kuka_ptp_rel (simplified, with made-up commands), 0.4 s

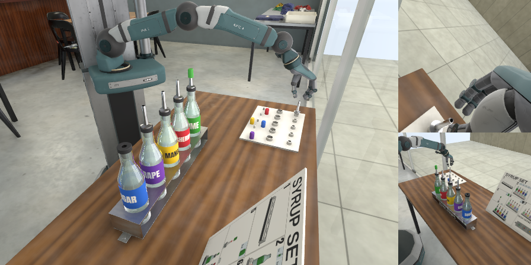R joints -52 66 43 34 0, 528 631 105, 0 0 -100, 61 79 0, 23, tips 15 28 124, 24 66 125, 6 66 125. Torso joints 549. Base. Camera 1135 -167 506, -74 40 -54, 47 88 -1

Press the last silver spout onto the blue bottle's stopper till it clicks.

PTP_REL {A1 0.03, A2 2.76, A3 -0.32, A4 -2.44, A5 -0.02}
GRIP(23.3)
